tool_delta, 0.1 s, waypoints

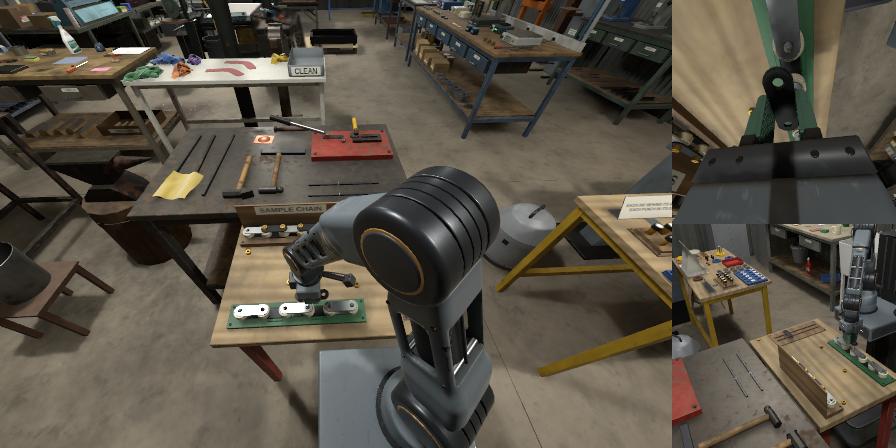R -65 621 299, 1 100 0, 5 0 -100, 28. Base. Camera 724, 0 75 66, 100 0 0

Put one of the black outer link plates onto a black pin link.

R461505500500499500489 B500500500
